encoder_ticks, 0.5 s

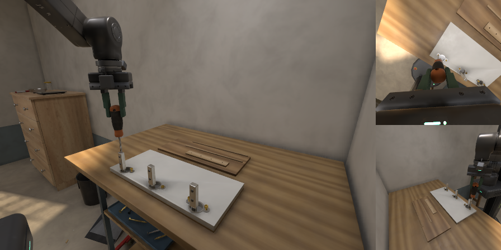R joints -42 23 97 0 60 -10, 408 223 1007, 0 0 -100, 79 -61 0, 32. Torso joints 455. Base. Camera 248 -323 1120, 61 74 -28, 77 -64 -1
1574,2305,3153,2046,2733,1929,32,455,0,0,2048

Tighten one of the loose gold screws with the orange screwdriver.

1577,2306,3155,2049,2729,2713,23,455,0,0,2048
